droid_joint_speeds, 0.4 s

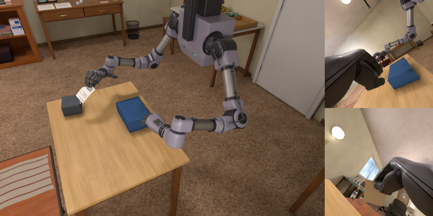R joints 18 19 89 107 -41 -77, 643 -190 954, 67 60 -43, 32 29 90, 0, tips 15 42 123, 21 52 125, 5 54 125, -11 48 121, -28 49 110. L joints 9 44 102 118 -77 -68, 449 253 937, 11 -63 -77, -14 76 -64, 14, tips 15 -32 124, 22 -61 125, 5 -62 125, -12 -62 122, -31 -63 109. Torso joints 422. Base. Camera 775 982 1702, -36 -68 -64, -89 46 2

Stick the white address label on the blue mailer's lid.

[0.01, -0.02, -0.01, -0.01, 0.00, 0.00, 1.00, 0.000, 0.000, 0.000, 0.000, 0.000, 0.000, 0.000, 0.000, 0.000, 0.000, 0.000, 0.000, 0.000, 0.000, 0.000, 0.02, 0.00, -0.02, 0.00, -0.01, 0.00, 0.85, 0.000, 0.000, 0.000, 0.000, 0.000, 0.000, 0.000, 0.000, 0.000, 0.000, 0.000, 0.000, 0.000, 0.000, 0.000, 0.000, -0.029, -0.165, 0.387]
